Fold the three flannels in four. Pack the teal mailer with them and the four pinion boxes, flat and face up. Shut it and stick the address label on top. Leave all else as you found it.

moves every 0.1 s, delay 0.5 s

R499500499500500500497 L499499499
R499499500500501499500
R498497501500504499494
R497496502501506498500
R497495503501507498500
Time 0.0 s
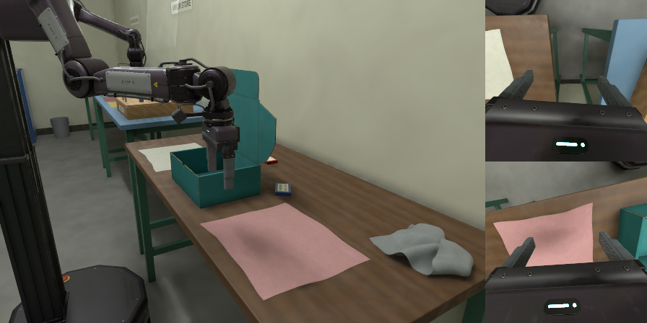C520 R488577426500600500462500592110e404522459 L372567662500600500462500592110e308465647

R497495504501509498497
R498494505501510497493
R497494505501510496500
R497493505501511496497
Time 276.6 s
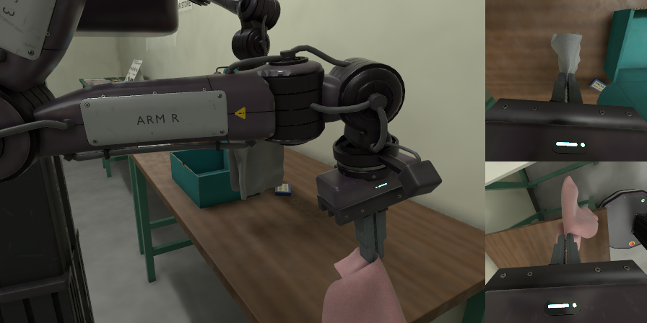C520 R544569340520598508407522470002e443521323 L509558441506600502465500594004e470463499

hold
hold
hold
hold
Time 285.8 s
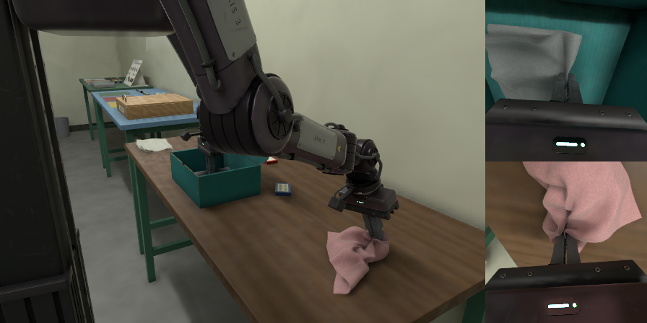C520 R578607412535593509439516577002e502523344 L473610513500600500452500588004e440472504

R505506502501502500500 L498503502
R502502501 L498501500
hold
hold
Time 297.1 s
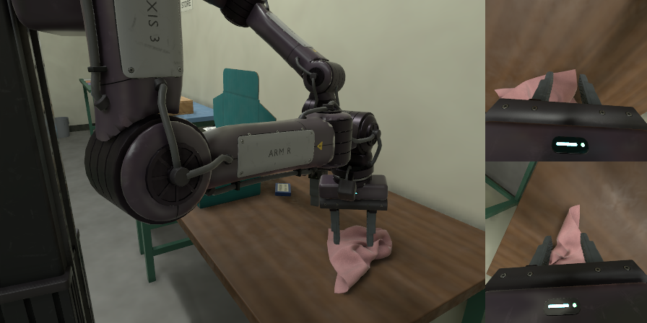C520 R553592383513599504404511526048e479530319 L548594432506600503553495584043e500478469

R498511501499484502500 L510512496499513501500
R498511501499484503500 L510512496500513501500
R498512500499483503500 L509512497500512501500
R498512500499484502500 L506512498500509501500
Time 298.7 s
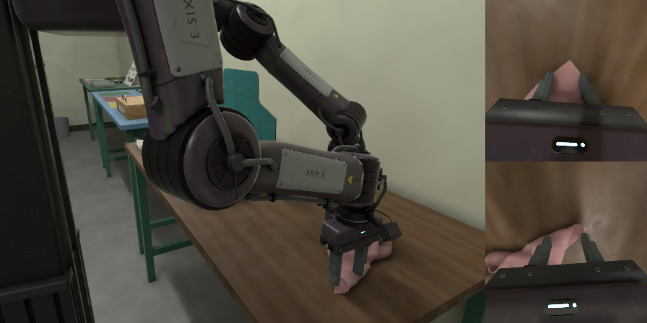C520 R552613383501600501411501455051e491529324 L561615428500600500588500548043e502496433

R498501500500500500493 L495501500500500500495
hold
hold
R498501500499500500504
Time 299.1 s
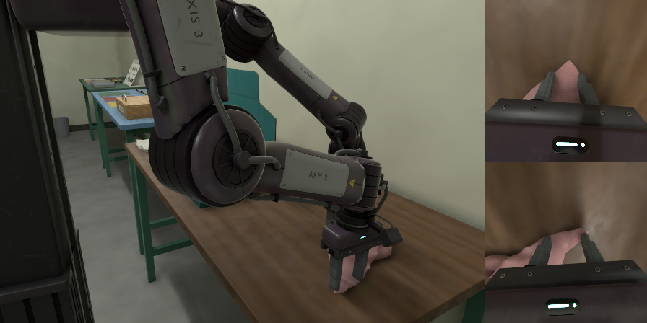C520 R553615383500600500411500454050e492529325 L561615428500600500588500548039e502497431

hold
hold
hold
hold
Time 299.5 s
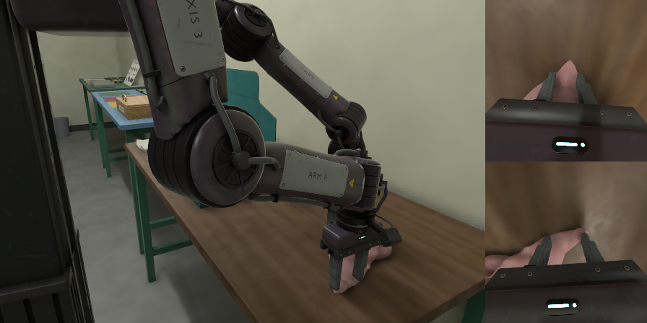C520 R553615383500600501411500455051e492529325 L561615428500600500588500548034e502497431

R498501499500500501494 L495501500500500500495
hold
R498501499500500500494 L495501500500500501495
hold
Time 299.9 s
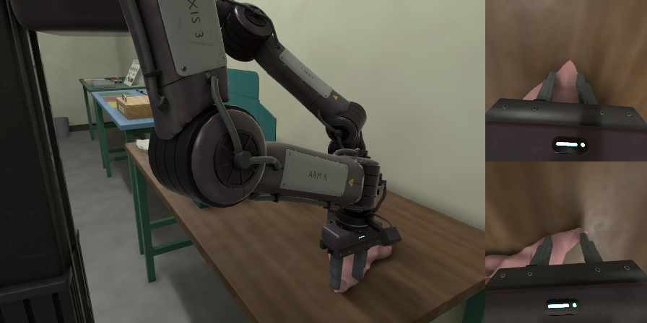C520 R553615383500600500411500455045e492529325 L561615428500600500588500548034e502497432

L495501500
hold
R498501499499500501494 L495501500500500500494
hold
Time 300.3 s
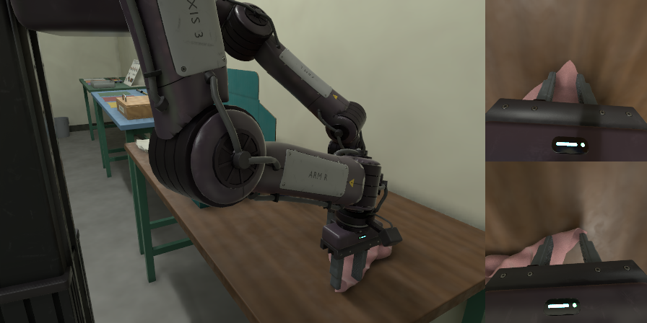C520 R553615383500600501411500454045e492529325 L561615428500600500588500548034e502497432

hold
R498501499500500500500
R498501499500500500494 L495501500500500500495
hold
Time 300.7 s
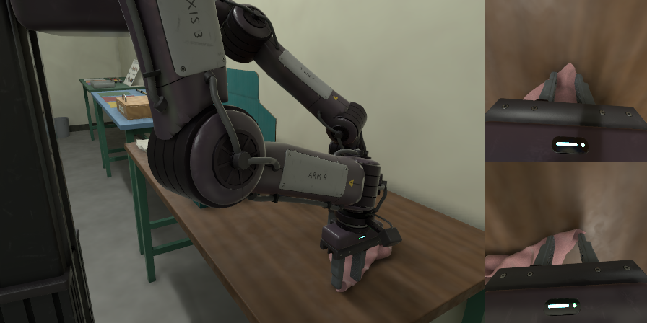C520 R553615383500600501411500454033e492529325 L561615428500600500588500548024e501498430

hold
hold
R499501499499500500494 L495501500500500501495
hold
R498501499
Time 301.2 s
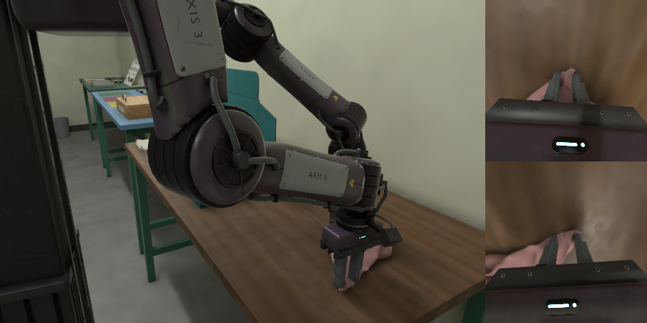C520 R553615383500600501411500454027e492529325 L561615428500600500588500548019e502497431

hold
R498501499500500500495 L495501500500500500495
hold
L495501501
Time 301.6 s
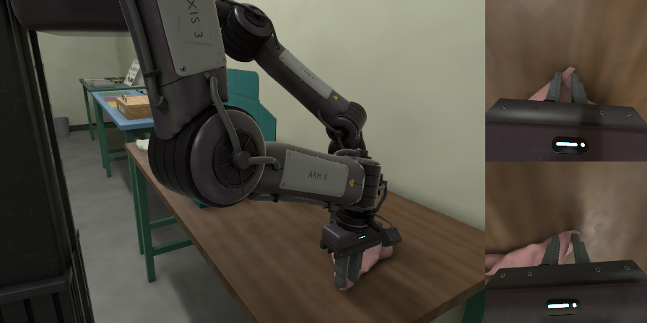C520 R553615383500600500411500454022e492529325 L561615428500600500588500548015e501497430

R498501499499500501493 L495501501500499500496
hold
hold
hold
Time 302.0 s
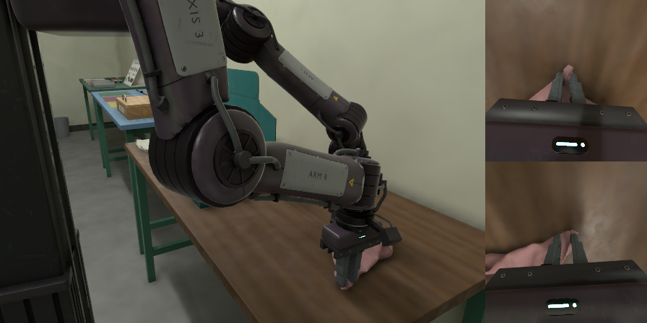C520 R553615383500600501411500454017e492529325 L561615428500600500588500548011e501498430

R498501499500500500497
hold
hold
hold
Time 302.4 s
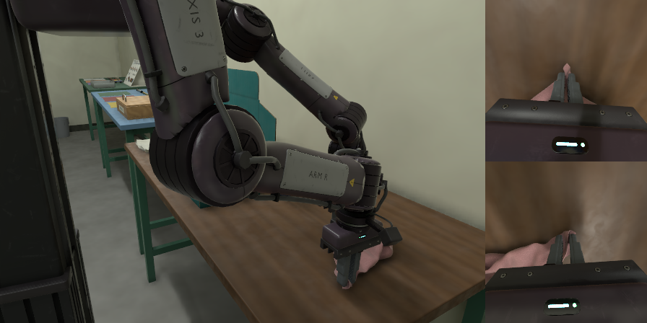C520 R553615383500600500411500454011e492529325 L561615428500600500587500549005e502497431

hold
hold
hold
hold
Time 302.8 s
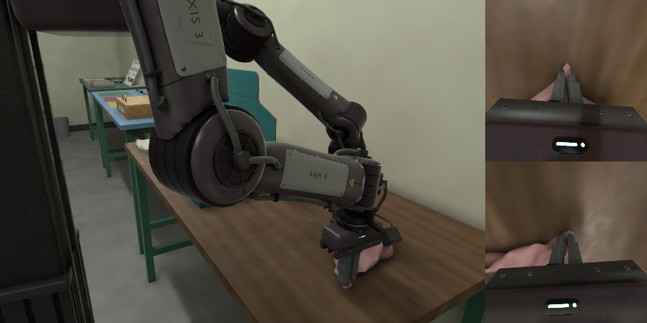C520 R553615384500600501411500454006e492529325 L561615428500600500587500549005e502497431

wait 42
R498501498499500500495
hold
hold
hold
hold
hold
hold
hold
hold
hold
L495500501
R498499499 L495499501e498502498
R498497499e497500503 L496497501e498502497
R499496499 L495496501e499501501
R499494499 L494495501500500499495e500500509
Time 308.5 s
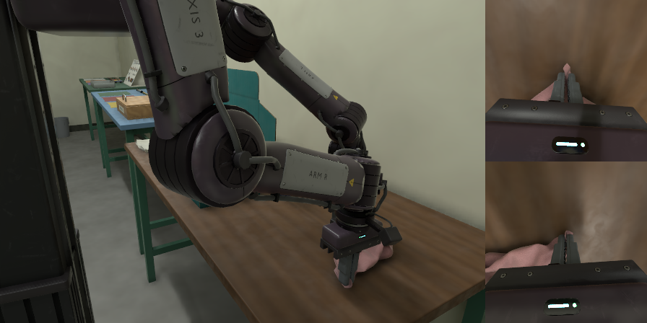C520 R553615384500600501411500454002e492529325 L561615428500600500587500549005e502497431

R501491499501500499500 L495491502500499499500e500498519
R503489501501500498500 L497486503501498499500e500496532
R505487502501499497500 L499483503501498498500e499494536
R507484503501498497500 L499482504502496496500e497492533
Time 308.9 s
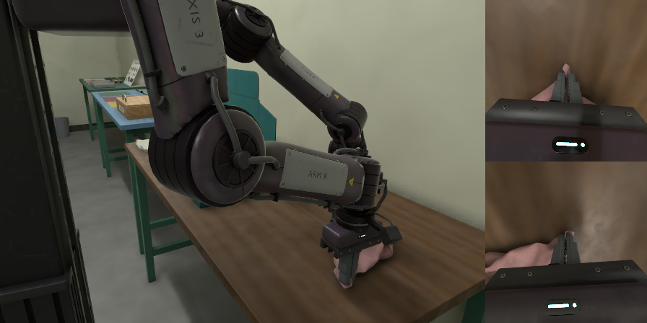C520 R553615383500600500411500454002e491529325 L561615428500600500587500549004e501497431

R509482503502498496500 L499480504502495495500e496492530
R510480503502499495500 L499479504502495495500
R511479504502499495500 L499479505502495495500
R512478505503498495500 L499478505502494495500
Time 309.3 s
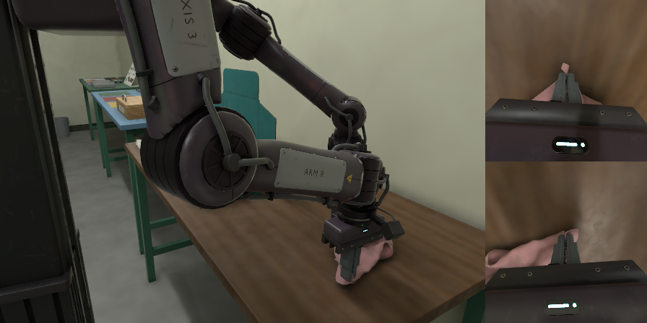C520 R554611383501600501411502454002e490529325 L560612428501600500587499550002e501496441

R513478505503498495500 L500477505502494494500
R513478505503498494500 L500477505502494494500
R514477506503498494500 L500477506502493494500
R513477506503498494500 L500477506503493494500
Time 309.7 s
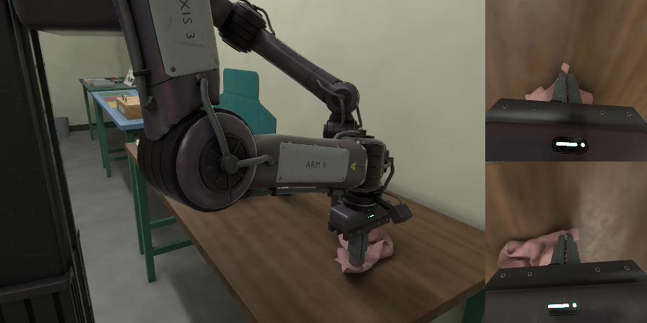C520 R558603385507600504412508452002e490529323 L560603430508600503583492555002e499493456

R512478506503498494500 L499479505503494495500
R512479507503497494500 L501479505502494494500
R513478507502497493500 L502478507501494493500
R514477508502497493500 L504477509501493492500
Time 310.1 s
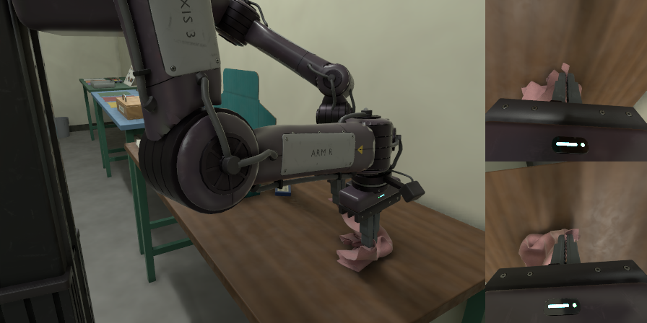C520 R564594387515599508415517450002e490529322 L561594432516598507576483562002e496489466

R515477509503496493500 L505477509501493492500
R516477509503496492500 L505477510502493492500
R517476509502496491500 L507476511502492491500
R517476508502496491500 L508476511501492491500
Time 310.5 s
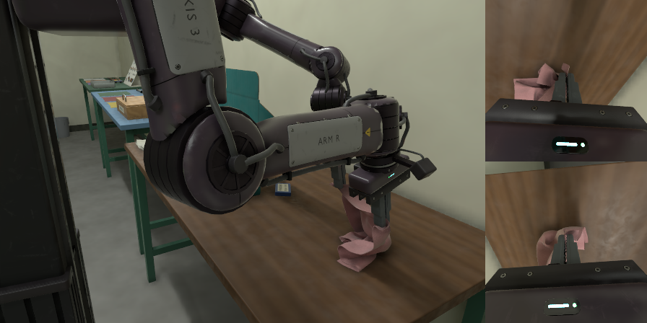C520 R570584390523596513419527448002e492528321 L561584435524596513568474569002e494486473

R517476508503497492500 L508477512501492491500
R517477508503497492500 L508477512502492491500
R517476508502497492500 L507477512502493492500
R516477507502497493500 L507478512502493493500
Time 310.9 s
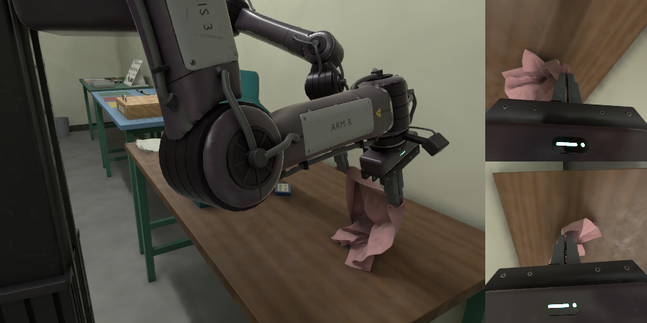C520 R577574394533593518425538445002e496527320 L564574439534592517557466575002e490483478

R515479506501498493500 L507479512502493494500
R515479505501498494500 L506480511501494494500e501491503
R515480504501498495500 L506480511501495494500e500491504
R514480504500499495500 L506480511501496495500
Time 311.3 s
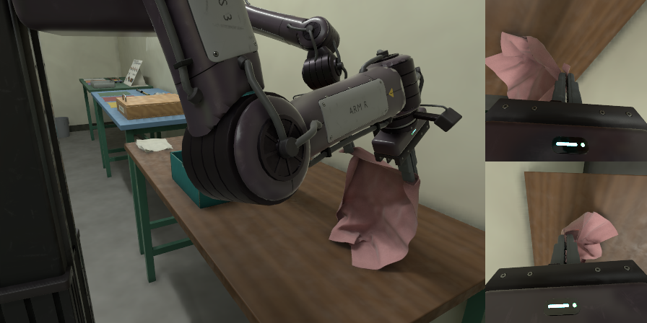C520 R585564399543587524434549443002e502526318 L568563443545587522542458580002e488481482

R514479503500500494500 L506480511501496495500
R515479503500500494500 L507480512501495495500
R515480503500499495500 L506480512501495495500
R515481502500499496500e510495508 L506481511501496496500
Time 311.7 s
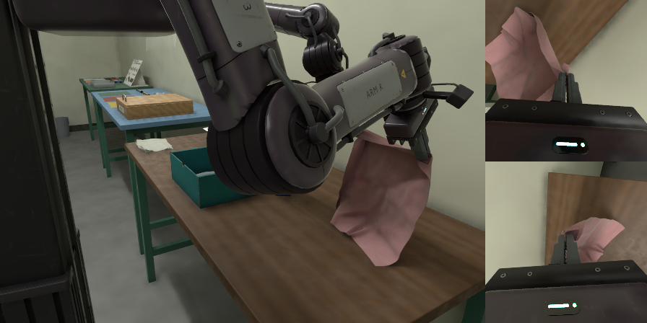C520 R592554403550581529442557441002e507524319 L572554447551582527530454584002e487478485

R514482501500500496500e509495507 L506483511502496496500
R512484500500501496500 L504484511502496496500
R511485500500501496500 L503486511501496497500
R510488499499500497500 L503488510501496498500
